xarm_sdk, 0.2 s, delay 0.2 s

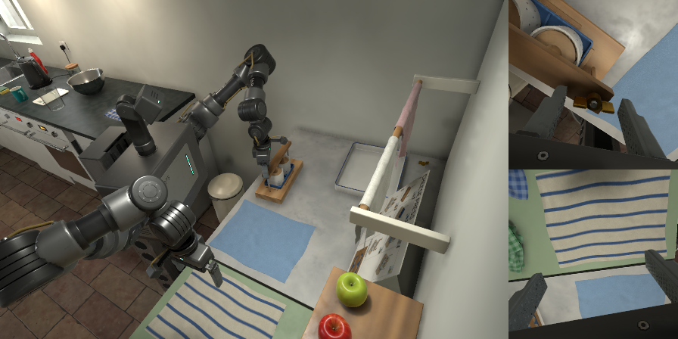R 360 -331 332, 0 0 -100, -98 18 0, 110. L 369 246 170, 0 0 -100, 18 -98 0, 58. Base. Camera 710 -655 1026, -30 69 -66, 95 28 -14
right.set_servo_cartesian([360.0, -330.7, 331.6, -179.9, 0.1, -100.6])
right.set_gripper_position(850)
left.set_servo_cartesian([369.3, 245.7, 170.2, 179.8, 0.2, 10.4])
left.set_gripper_position(448)
base.move(0.0, 0.0, 0.0)

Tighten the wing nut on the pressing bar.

right.set_servo_cartesian([360.0, -330.7, 331.5, -179.9, 0.1, -100.5])
left.set_servo_cartesian([369.4, 245.5, 170.1, 179.8, 0.2, 10.0])
left.set_gripper_position(356)
base.move(-0.1, 0.0, 0.0)
